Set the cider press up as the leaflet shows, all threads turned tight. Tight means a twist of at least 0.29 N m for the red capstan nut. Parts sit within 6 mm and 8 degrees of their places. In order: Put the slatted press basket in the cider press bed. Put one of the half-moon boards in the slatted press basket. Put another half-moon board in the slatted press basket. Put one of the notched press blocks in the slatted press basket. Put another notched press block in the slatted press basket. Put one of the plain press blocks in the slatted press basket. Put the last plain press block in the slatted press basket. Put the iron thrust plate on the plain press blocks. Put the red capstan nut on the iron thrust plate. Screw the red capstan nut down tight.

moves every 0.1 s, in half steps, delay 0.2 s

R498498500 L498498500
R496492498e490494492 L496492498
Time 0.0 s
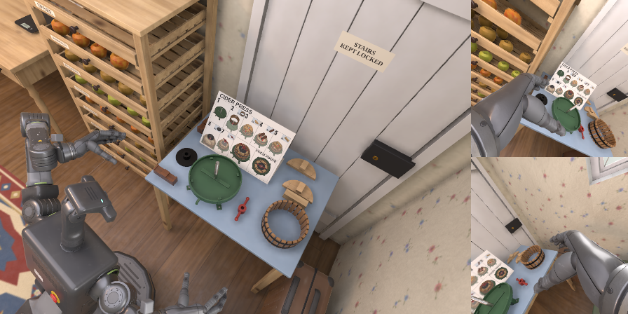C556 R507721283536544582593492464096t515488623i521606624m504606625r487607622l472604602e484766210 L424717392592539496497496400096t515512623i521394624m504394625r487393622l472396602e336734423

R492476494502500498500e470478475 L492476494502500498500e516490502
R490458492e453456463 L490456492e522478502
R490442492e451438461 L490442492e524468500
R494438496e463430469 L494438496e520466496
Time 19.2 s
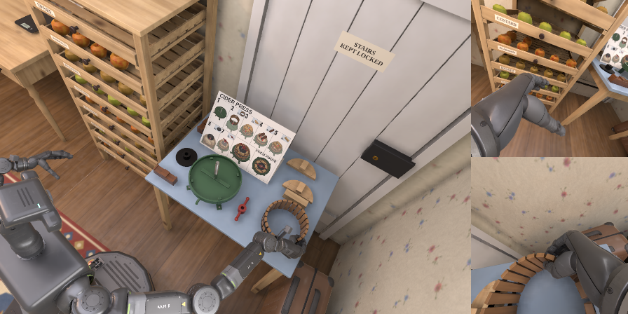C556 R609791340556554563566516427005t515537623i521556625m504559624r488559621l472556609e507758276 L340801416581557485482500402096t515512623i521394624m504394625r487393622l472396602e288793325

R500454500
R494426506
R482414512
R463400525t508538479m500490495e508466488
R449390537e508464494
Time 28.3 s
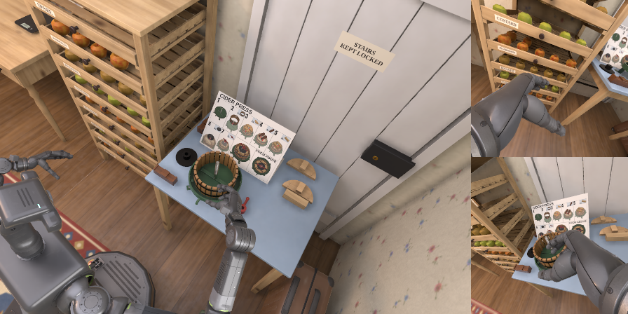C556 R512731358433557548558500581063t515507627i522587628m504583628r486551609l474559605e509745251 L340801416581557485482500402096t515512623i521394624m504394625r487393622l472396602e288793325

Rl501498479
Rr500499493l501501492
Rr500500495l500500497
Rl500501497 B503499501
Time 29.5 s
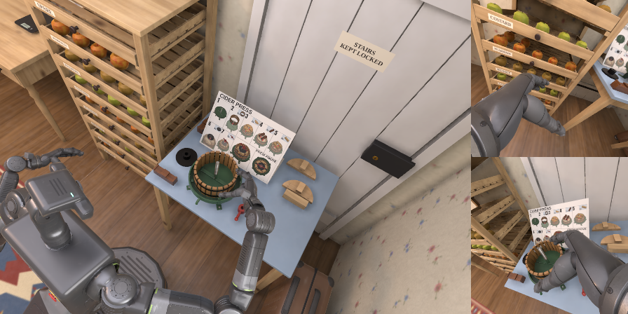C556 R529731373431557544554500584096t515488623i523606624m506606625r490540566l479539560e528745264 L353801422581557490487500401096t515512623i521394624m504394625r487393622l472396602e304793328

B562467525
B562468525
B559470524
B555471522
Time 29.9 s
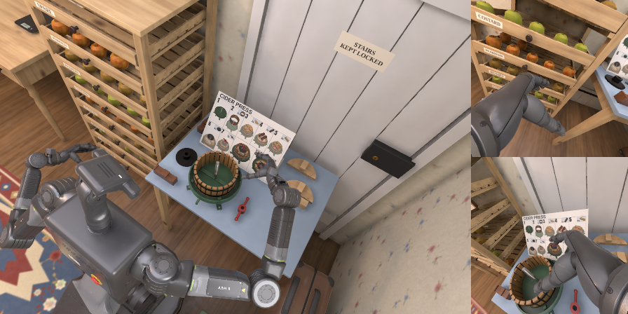C556 R549731394428557539548500588096t515488623i523606624m506606625r490540566l479539560e555745285 L371801431582557495494500400096t515512623i521394624m504394625r487393622l472396602e327793333

B550474520
B544477518
B535481514
B525486510
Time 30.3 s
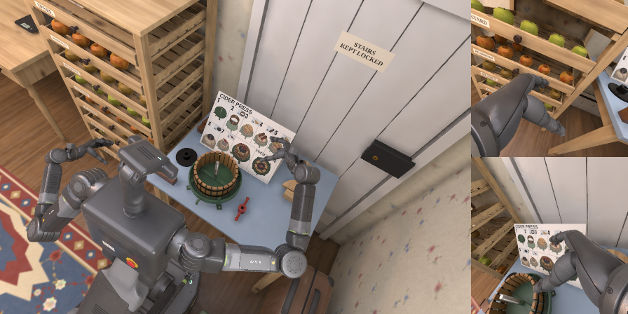C556 R566731415425557535542500591096t515488623i523606624m506606625r490540566l479539560e579745307 L385801440582558500500500400096t515512623i521394624m504394625r487393622l472396602e349793340

B516491506
hold
hold
hold
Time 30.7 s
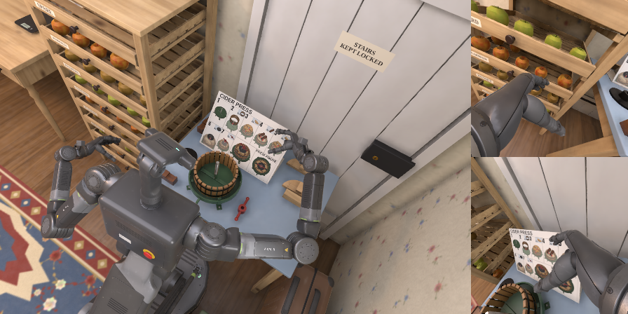C556 R573731424425557532539500592096t515488623i523606624m506606625r490540566l479539560e591745318 L392801445582558503503500400096t515512623i521394624m504394625r487393622l472396602e360793344

hold
hold
hold
hold
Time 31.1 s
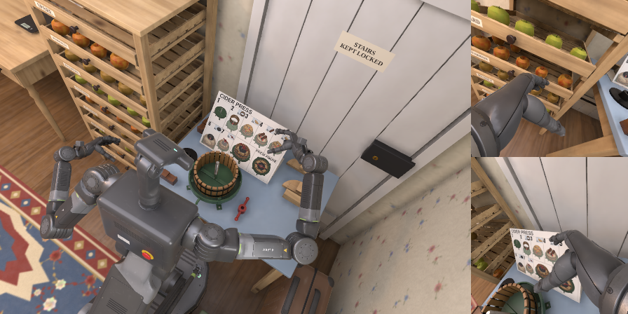C556 R572731423425557533539500592096t515488623i523606624m506606625r490540566l479539560e591745318 L391801444582557503503500400096t515512623i521394624m504394625r487393622l472396602e360793344

hold
hold
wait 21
R522502494498488492500t500508502i500497501m500497500
R544506487494476482500t500514502i500492501m500491500
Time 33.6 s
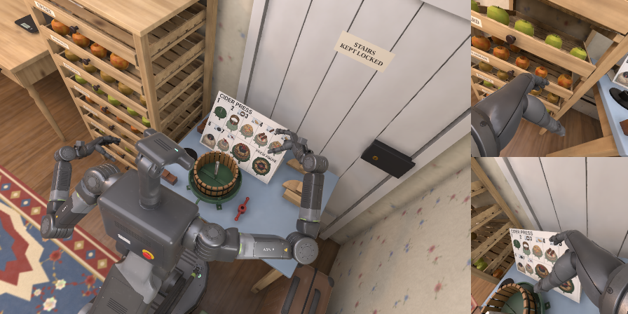C556 R572731424425557533540500592096t515488623i523606624m506606625r490540566l479539560e591745318 L391801444582557503503500400096t515512623i521394624m504394625r487393622l472396602e360793344

R570518479495460472500t500517501i500489501m500488500
R583532474495450464500i500488500m500488500
R589548470497442460500t500510500i500489500m500488500
R587560468501438456500t500507500i500489500m500488500
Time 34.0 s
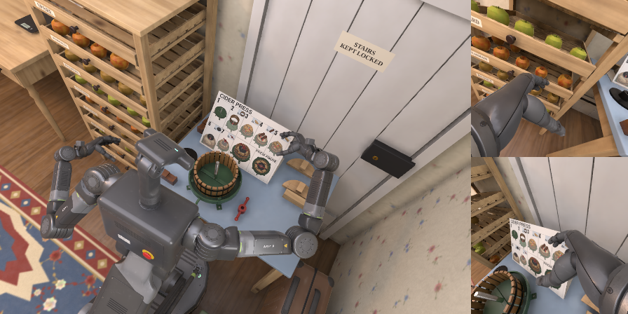C556 R582734420428567517522499598078t515503625i523596626m506597625r490540566l479539560e591744323 L391801444582557503503500400096t515512623i521394624m504394625r487393622l472396602e360793344

R581572468505438456500t500509500i500488500m500488500
R575580469511438456500t500507500i500499500m500499500
R567586471515438456500t501521497i500494500m500494499r500500498l500500498
R563592473519438458500t500502500m500496500r500500499l500499500
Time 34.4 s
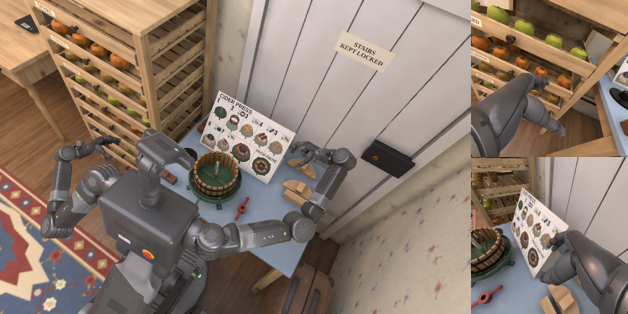C556 R599747413448585493482497598055t515513624i523582626m506582625r490540566l479539560e590740336 L391801444582557503503500400096t515512623i521394624m504394625r487393622l472396602e360793344

R557598473523438460500t501510498i500490499m500491499r500500499l500500499
R550602475527438463500t500491501i500498500m500498501r500500501l500500501
R540600479529440467500
R534596481529444473500
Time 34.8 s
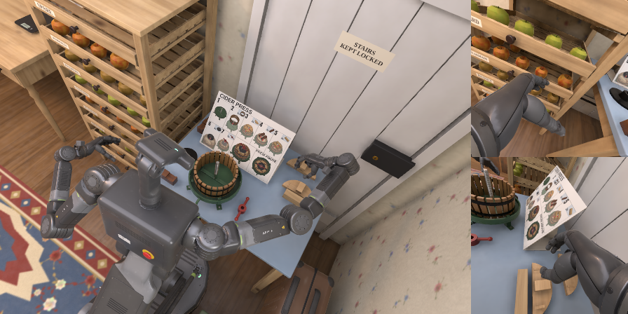C556 R611765407476596489443495582038t515523623i523576625m506577625r490540565l478539559e588740342 L391801444582557503503500400096t515512623i521394624m504394625r487393622l472396602e360793344

R524578484524456480500
R516556490518470486500e500514492
R508528494512484492500
hold
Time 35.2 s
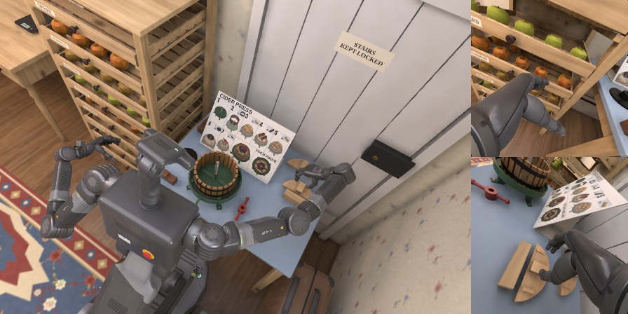C556 R618783404494600501419495558047t515516624i523578626m506578626r490540566l478539559e587745343 L391801444582558502503500400096t515512623i521394624m504394625r487393622l472396602e360793344

hold
hold
hold
hold
hold
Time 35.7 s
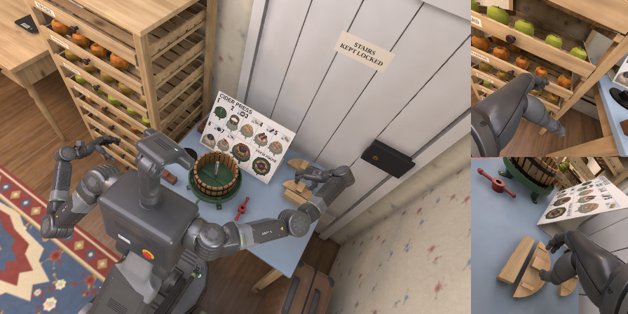C556 R619785404496600504416495554047t515516624i523578626m506578626r490540566l478539559e587746341 L391801444582557502503500400096t515512623i521394624m504394625r487393622l472396602e360793344

R498498502
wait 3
R500516500500498500500
R500534500t500503500i500497500m500497500
R500550502i500498500m500498500
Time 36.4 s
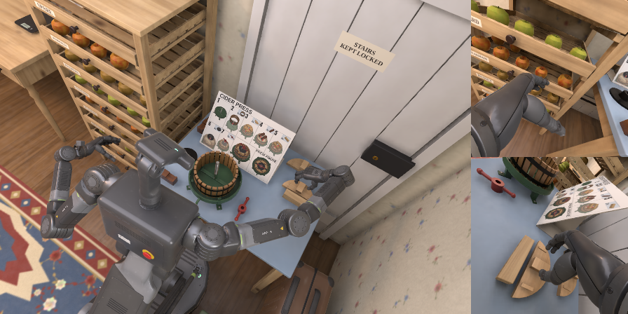C556 R619785404496600504416495554047t515516624i523578626m506578626r490540566l478539559e587746342 L391801444582557503503500400096t515512623i521394624m504394625r487393622l472396602e360793344

R502548500t500508499i500496499m500496499r500501498l501500498
R500542500t499500500i500499500m500499500r500501500l501500500
R500530500t500505499i500497499m500497499r500500499
R498516500t500499500i500499500m500499500r500500501l500500501
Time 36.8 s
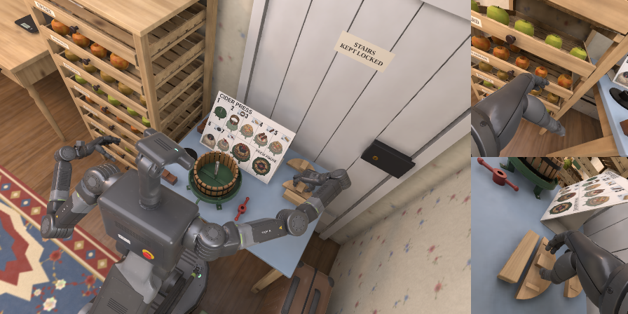C556 R619794404496600504416495553039t515520624i523575625m506575625r490540565l479539559e587749343 L391801444582557502503500400096t515512623i521394624m504394625r487393622l472396602e360793344

Rt500505500i500498500m500497500
Rt500499501i500500501m500500501
R500498500t500501500i500499500m500498500
Rt500503500i500496500m500495500
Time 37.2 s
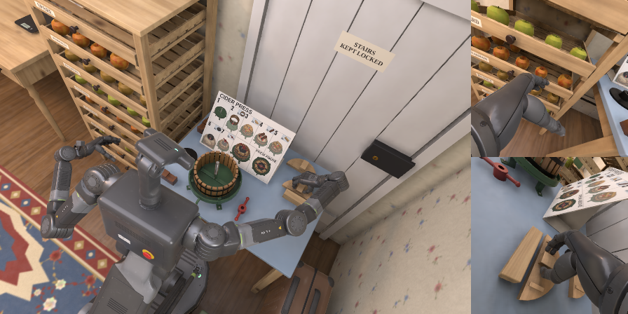C556 R619798404496600504416495553035t515522624i523573625m506573625r490541566l479539559e586751343 L391801444582557502503500400096t515512623i521394624m504394625r487393622l472396602e360793344

Rt500504500i500495500
Rm500495500
Rt500503500i500495500m500495500
Rt500499500i500495500m501500500
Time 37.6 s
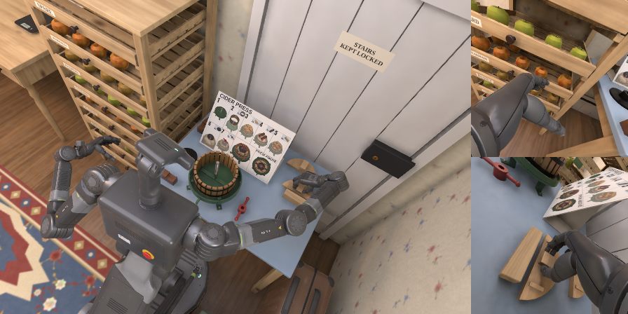C556 R619798404496600504416495553029t515525624i523569625m506568625r490541566l479539559e586751343 L391801444582557502503500400096t515512623i521394624m504394625r487393622l472396602e360793344

Ri500495500
Rt500506499i500498499m500497499
Rt501514497i500497498m499494498r500500497l500500498
Rt502519495i499495498m499491497
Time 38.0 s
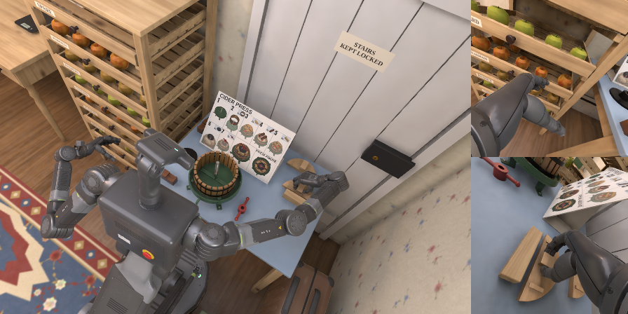C556 R619798404496600504416495553029t515523624i524566626m507568626r490541566l479539559e586751343 L391801444582557502503500400096t515512623i521394624m504394625r487393622l472396602e360793344

Rt502517496i499494498l501500497
Ri499492498r500500497
Rt501515496l501501498
Rr500500497l500500498
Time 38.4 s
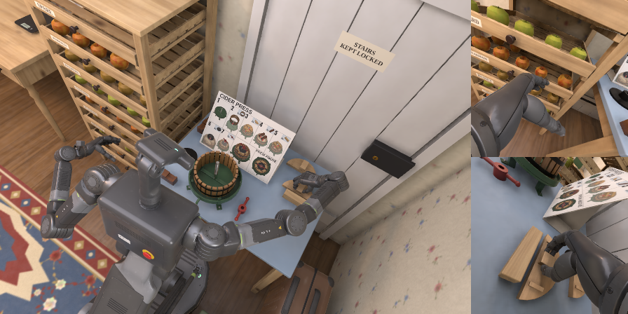C556 R619798404496600504416495553025t515526624i523567625m506566625r490540563l479539557e586751343 L391801444582557502503500400096t515512623i521394624m504394625r487393622l472396602e360793344

hold
Rr500500497l500500498
R500486500
R500464500
R494438500r499501498l500501498
R486420502
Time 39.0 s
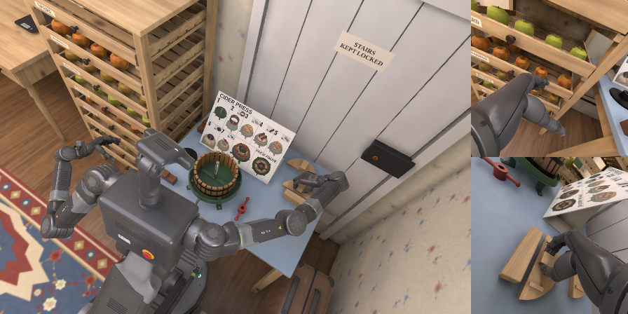C556 R619797404496600504416495553025t516526624i524567625m506566625r491540559l479540554e586751343 L391801444582557502503500400096t515512623i521394624m504394625r487393622l472396602e360793344

R470408501
R454392505t500515496r500501499l500501499
R432386507e513480462
R412390508e513482464
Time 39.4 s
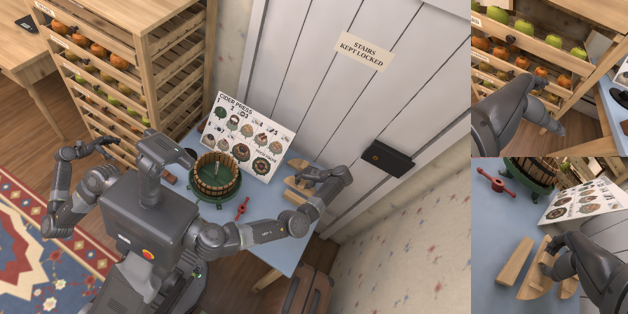C556 R617784404496600504416495553025t516526624i524567625m506566625r490541557l478541552e588747340 L391801444582557502503500400096t515512623i521394624m504394625r487393622l472396602e360793344

R396404508r500501499
R384418512500500500500
R376432514
R370446513
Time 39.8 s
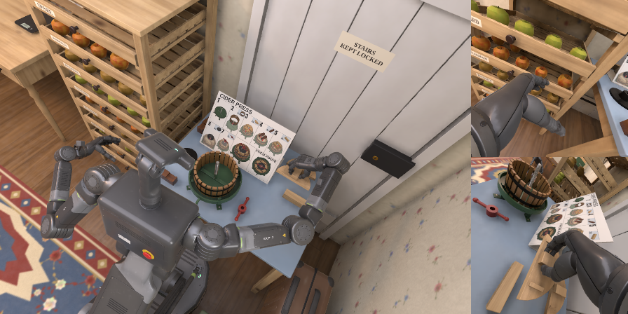C556 R602764406497600504416495553025t515526624i524566625m506566625r490542556l478542551e590744334 L391801444582557503503500400096t515512623i521394624m504394625r487393622l472396602e360793344

R368458513500502502500e500498502
R362468513
R360478513
R360490515
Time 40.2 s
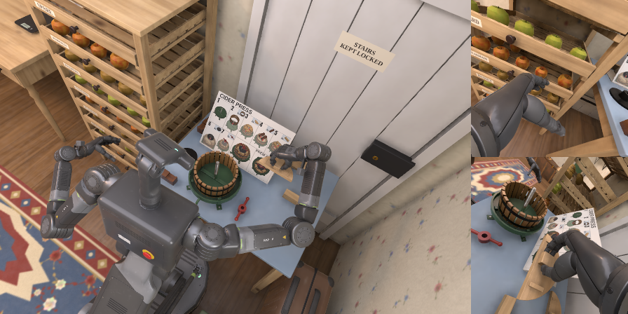C556 R577753409498600504416496554025t515526624i524566625m506566625r490542556l478542551e590744333 L391801444582557502503500400096t515512623i521394624m504394625r487393622l472396602e360793344

R360498515
R362506515
R366514513e483506548
R372522513e481506550
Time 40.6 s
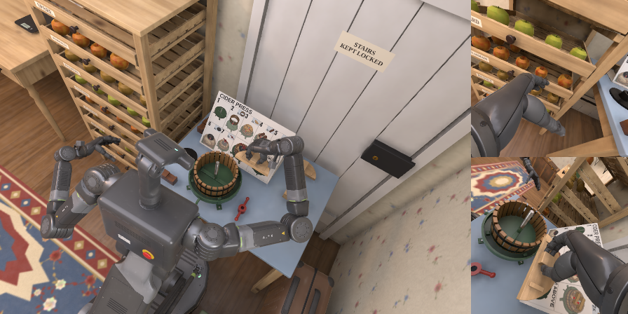C556 R550750412498600504416496554025t515526624i524566625m506566625r490542556l478542551e589745338 L391801444582557502503500400096t515512623i521394624m504394625r487393622l472396602e360793344

R392524510
R418524508
R452516505
R478508502
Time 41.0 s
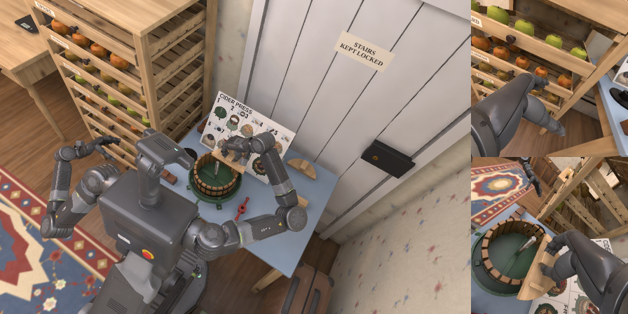C556 R526754415497600504416496554025t515526624i524566625m506566625r490542556l478542551e585747348 L391801444582557502503500400096t515512623i521394624m504394625r487393622l472396602e360793344

hold
hold
hold
hold
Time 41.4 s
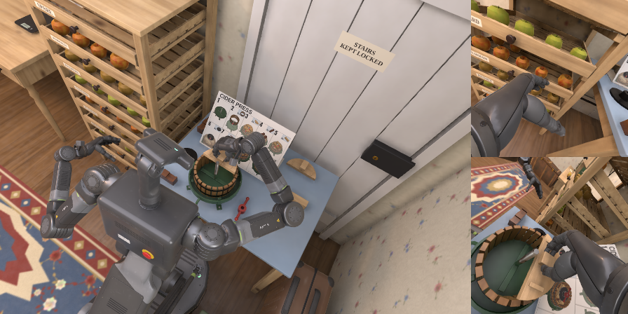C556 R519756416497600504416495554025t515526624i524566625m506566625r490542556l478542551e584748351 L391801444582557502503500400096t515512623i521394624m504394625r487393622l472396602e360793344

R502498500
hold
R504500500
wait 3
R500500494
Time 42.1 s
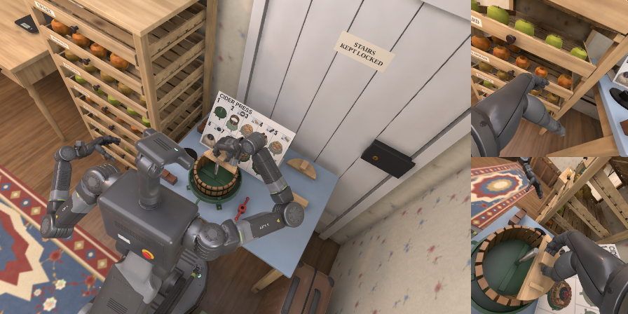C556 R519757416497600504416495554025t515526624i524566625m506566625r490542556l478542551e584748350 L391801444582557502503500400096t515512623i521394624m504394625r487393622l472396602e360793344

R496502490500500498500
R496508490
R498516496
R502528498
R502538500
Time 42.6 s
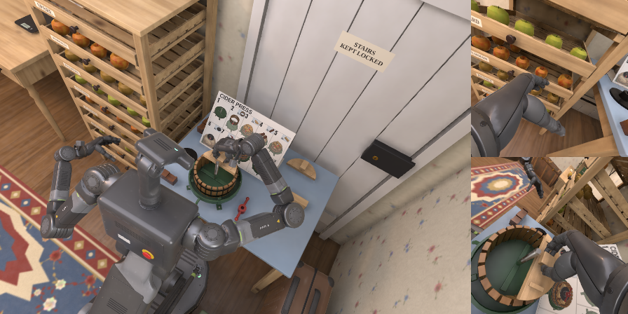C556 R519757415498600504416496554025t515526624i524566625m506566625r490542556l478542551e584748350 L391801444582557502503500400096t515512623i521394624m504394625r487393622l472396602e360793344

R502554498
R500566500
R500570500
R502564500
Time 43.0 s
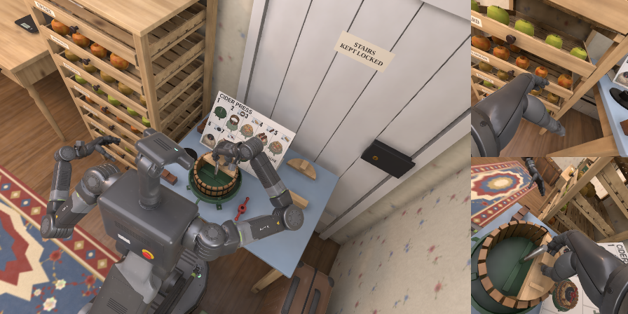C556 R519765415498600504416496554025t515526624i524566625m506566625r490542556l478542551e584752348 L391801444582557502503500400096t515512623i521394624m504394625r487393622l472396602e360793344

R502550500
R502534500
R502520500
R502514502
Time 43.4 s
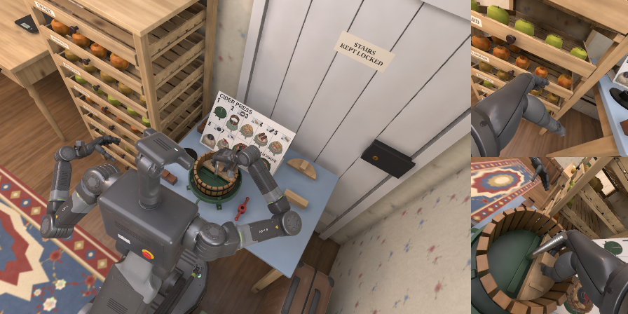C556 R519778415498600504416496554025t515526624i524566625m506566625r490542556l478542551e584759344 L391801444582557502503500400096t515512623i521394624m504394625r487393622l472396602e360793344

R502512502
R502512500
R502510498
R500508498
